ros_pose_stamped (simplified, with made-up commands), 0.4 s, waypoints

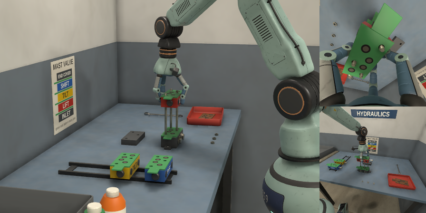R 269 -399 159, 2 -4 -100, 91 -40 4, 45, tips 0 -55 146, 14 11 143, -15 11 144. Base. Camera 583 1232 505, -17 -96 -22, -98 17 0
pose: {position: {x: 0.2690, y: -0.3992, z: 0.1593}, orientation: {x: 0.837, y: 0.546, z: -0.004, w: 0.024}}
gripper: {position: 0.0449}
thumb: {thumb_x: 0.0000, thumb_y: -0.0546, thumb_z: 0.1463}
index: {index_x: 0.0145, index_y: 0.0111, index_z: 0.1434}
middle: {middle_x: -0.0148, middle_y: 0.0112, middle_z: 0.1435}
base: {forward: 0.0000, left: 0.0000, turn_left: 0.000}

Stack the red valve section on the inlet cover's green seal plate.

pose: {position: {x: 0.2676, y: -0.3967, z: 0.1487}, orientation: {x: 0.826, y: 0.546, z: -0.112, w: 0.085}}
gripper: {position: 0.0300}
thumb: {thumb_x: 0.0000, thumb_y: -0.0235, thumb_z: 0.1405}
index: {index_x: 0.0136, index_y: -0.0067, index_z: 0.1380}
middle: {middle_x: -0.0137, middle_y: -0.0072, middle_z: 0.1376}
base: {forward: -0.0001, left: 0.0001, turn_left: 0.000}
